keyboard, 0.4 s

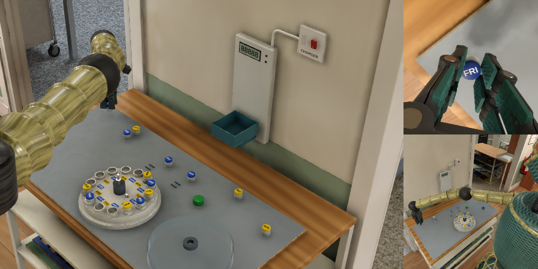R -306 1169 1833, 1 100 0, -12 0 -99, 21. Base. Camera 1243, 1 58 81, 100 -2 0

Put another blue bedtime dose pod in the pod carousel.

> r12 s72 q11 x5
